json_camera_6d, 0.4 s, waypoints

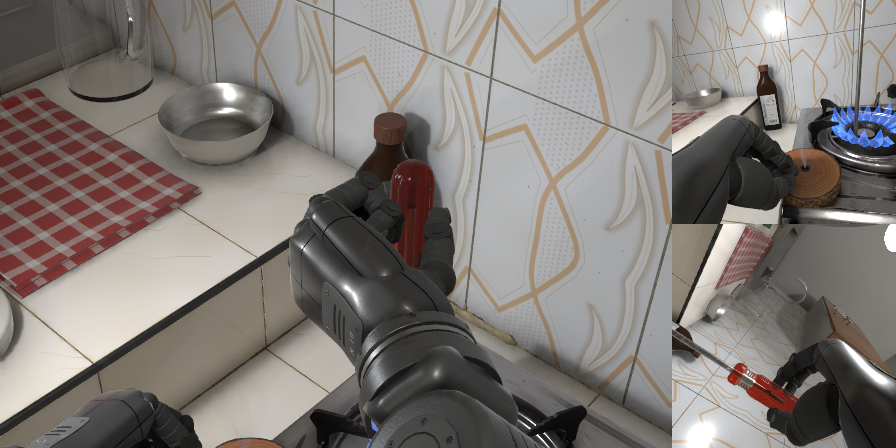R 44 -5 582, 43 -53 73, -90 -25 35, 17, tips 16 30 124, 24 63 125, 6 62 125, -10 43 56, -22 41 51. L -103 195 723, 63 52 57, -26 84 -48, 0, tips 14 -42 123, 22 -51 126, 4 -50 125, -13 -51 122, -28 -53 109. Base. Camera 626, 0 -79 -61
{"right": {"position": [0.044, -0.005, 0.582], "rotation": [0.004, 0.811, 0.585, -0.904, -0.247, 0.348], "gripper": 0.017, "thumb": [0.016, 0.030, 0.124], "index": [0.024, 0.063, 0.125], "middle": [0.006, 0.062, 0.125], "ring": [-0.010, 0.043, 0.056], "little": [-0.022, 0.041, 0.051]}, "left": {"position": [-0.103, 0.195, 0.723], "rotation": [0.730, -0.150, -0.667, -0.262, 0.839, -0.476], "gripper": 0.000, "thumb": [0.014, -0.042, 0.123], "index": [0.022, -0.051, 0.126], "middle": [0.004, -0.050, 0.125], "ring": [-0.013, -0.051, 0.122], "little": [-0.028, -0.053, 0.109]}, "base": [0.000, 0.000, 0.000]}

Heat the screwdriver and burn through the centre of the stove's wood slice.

{"right": {"position": [0.044, -0.005, 0.582], "rotation": [0.004, 0.811, 0.585, -0.904, -0.247, 0.348], "gripper": 0.002, "thumb": [0.016, 0.054, 0.115], "index": [0.021, 0.050, 0.121], "middle": [0.005, 0.050, 0.119], "ring": [-0.010, 0.043, 0.056], "little": [-0.022, 0.041, 0.051]}, "left": {"position": [-0.103, 0.199, 0.725], "rotation": [0.732, -0.152, -0.664, -0.263, 0.836, -0.482], "gripper": 0.000, "thumb": [0.014, -0.044, 0.123], "index": [0.021, -0.048, 0.125], "middle": [0.004, -0.050, 0.125], "ring": [-0.013, -0.051, 0.122], "little": [-0.028, -0.053, 0.109]}, "base": [0.000, 0.000, 0.000]}
